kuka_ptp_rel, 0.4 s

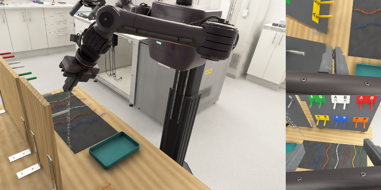R joints 95 110 -41 144 -73 19 -53, 387 -315 464, 78 18 -60, 21 -98 -2, 110. L joints 100 26 -92 83 -61 7 -121, 611 -9 289, 30 -44 -85, -95 -3 -32, 4. Torso joints 812. Base. Camera 870 604 635, -62 -61 -49, -73 67 9

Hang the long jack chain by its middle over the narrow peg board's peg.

L: PTP_REL {A1 2.59, A2 -0.01, A3 0.64, A4 -1.74, A5 -2.07, A6 2.43, A7 -1.78}
L: GRIP(0.0)
